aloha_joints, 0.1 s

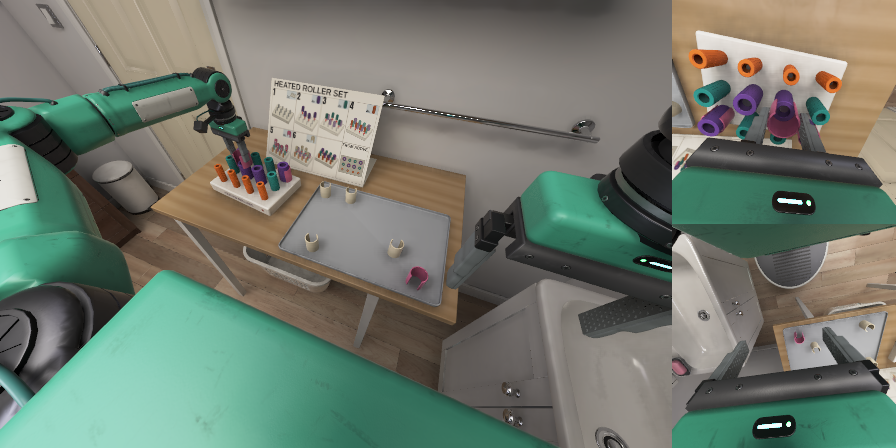R joints 118 34 -69 136 -48 96 -71, 269 -104 347, 0 1 -100, 0 100 1, 110. L joints 103 69 -106 81 95 -86 4, 598 567 130, 1 -1 -100, 12 99 -1, 43. Torso joints 613. Camera 125 31 559, 59 24 -77, 38 -92 0
[1.793, 1.212, -1.856, 1.417, 1.662, -1.495, 0.071, 0.39, 2.067, 0.595, -1.207, 2.369, -0.830, 1.675, -1.245, 1.00, 0.613]

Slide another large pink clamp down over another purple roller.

[1.748, 1.209, -1.858, 1.415, 1.655, -1.449, 0.071, 0.35, 2.066, 0.595, -1.207, 2.369, -0.830, 1.675, -1.245, 1.00, 0.613]
